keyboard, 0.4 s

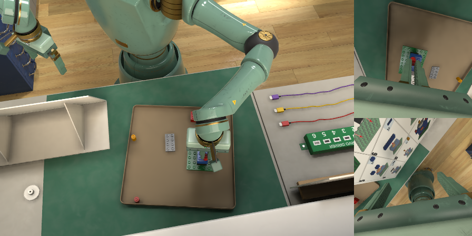R -415 760 619, 0 100 0, -86 0 52, 110. L 63 852 349, 0 100 0, -100 0 8, 8. Base. Camera 978, -2 88 48, 100 2 0

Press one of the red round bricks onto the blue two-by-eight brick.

L> f3 x8
